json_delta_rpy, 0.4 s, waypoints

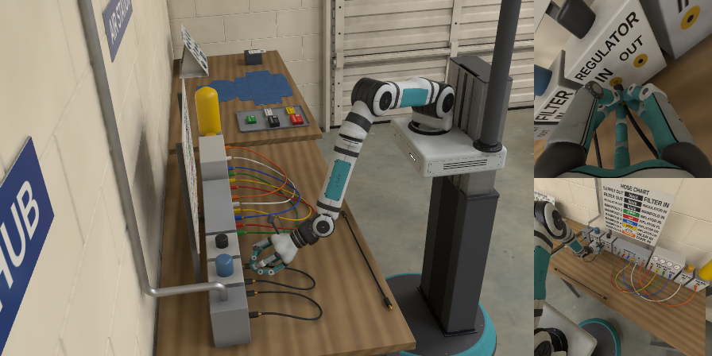R 730 325 60, 87 1 -49, -49 11 -87, 6, tips 0 -11 141, 10 -5 143, 9 7 142, -9 7 142, -11 -5 143. Base. Camera 805 1659 1118, -9 -87 -49, -99 13 -5

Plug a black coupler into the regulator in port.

{"arm": {"position": {"x": 16.4, "y": 0.1, "z": 3.1}, "rotation": {"roll": 0.2, "pitch": -0.2, "yaw": -0.1}, "grip": 0.11, "thumb": {"thumb_x": 0.0, "thumb_y": 17.3, "thumb_z": -13.5}, "index": {"index_x": -31.5, "index_y": 11.1, "index_z": -28.9}, "middle": {"middle_x": -21.7, "middle_y": -24.7, "middle_z": -28.1}, "ring": {"ring_x": 21.7, "ring_y": -24.7, "ring_z": -28.0}, "little": {"little_x": 31.4, "little_y": 11.3, "little_z": -28.7}}, "base": {"forward": -0.3, "left": -0.1, "turn_left": 0.0}}
